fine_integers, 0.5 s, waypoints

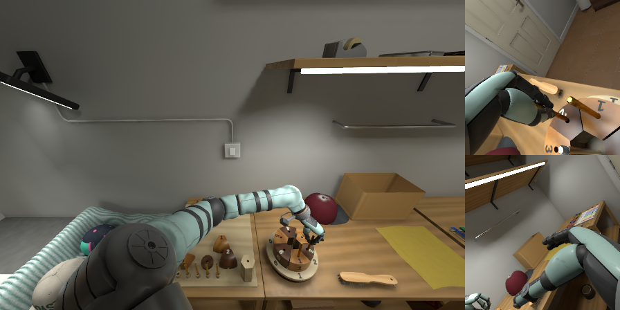R 320 -274 1075, 49 87 -2, 87 -49 6, 81, tips 13 -10 103, 18 89 104, 3 90 105. L 521 125 965, 3 -4 -100, -29 95 -5, 0, tips 13 -33 104, 18 -44 105, 3 -46 105. Base. Head 46 28. Camera 64 65 1539, 60 64 -48, 72 -69 -1
32000,-27401,107513,-15795,-9895,-16062,8060,1260,-1036,10329,1783,8902,10427,340,8965,10527,52112,12506,96541,-4646,30845,-750,0,1260,-3315,10422,1758,-4368,10541,291,-4618,10486,0,0,0,8090,4887

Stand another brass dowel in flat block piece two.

31985,-27302,107465,-15792,-9892,-16063,8060,1258,-1031,10331,1784,8896,10429,337,8961,10529,52244,12934,96741,-4754,31287,-1688,0,1226,-3591,10342,1743,-4267,10507,345,-4346,10511,43,-38,2,8077,4885
